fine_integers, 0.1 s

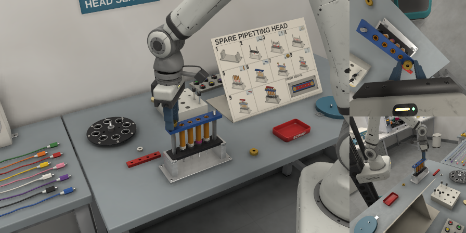R 506 -99 176, 0 0 -100, 0 100 0, 33. Base. Camera 234 622 665, 29 -80 -52, -95 -31 -6
50590,-9881,17587,-30,31376,-9,3251,0,0,0

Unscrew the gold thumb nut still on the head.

50580,-9885,17586,-62,31400,0,1951,0,-1,-4
